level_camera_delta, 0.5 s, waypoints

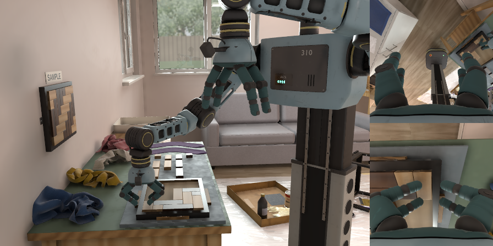R -143 453 946, 0 100 1, -100 0 -2, 28, tips 19 -22 109, 19 22 109, -19 22 109, -19 -23 109. L 101 95 660, 0 100 0, -66 0 75, 112, tips 19 66 131, 19 -66 131, -19 -66 131, -19 66 131. Camera 491, 0 20 98, 100 2 0

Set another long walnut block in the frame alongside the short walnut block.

R472484693500500500501t500500500i500500500m500500500r500500500 L500500501500500500500
